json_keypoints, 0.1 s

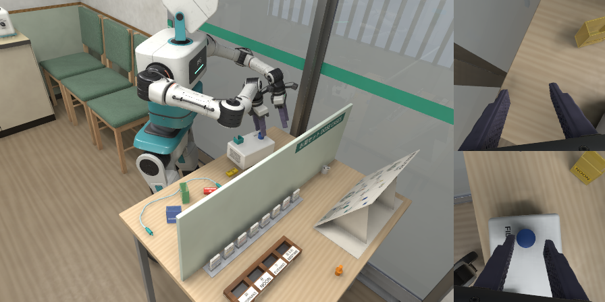R 430 81 141, 21 17 -96, 65 -76 1, 44. L 533 253 110, 34 1 -94, 3 -100 0, 60. Base. Camera 568 -1156 972, -18 77 -62, 96 27 5
{"right": {"points": [405.1, 60.3, 256.4, 409.4, 104.8, 140.6, 451.1, 56.5, 141.2]}, "left": {"points": [491.4, 251.5, 222.5, 533.9, 212.9, 109.8, 531.5, 292.8, 109.9]}, "base": [0.0, 0.0, 0.000]}

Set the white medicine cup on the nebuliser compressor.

{"right": {"points": [398.8, 25.4, 289.4, 404.2, 69.8, 173.6, 444.6, 20.5, 174.2]}, "left": {"points": [505.4, 211.6, 223.1, 546.0, 167.5, 110.6, 549.3, 253.5, 111.0]}, "base": [-0.1, 0.0, 0.000]}
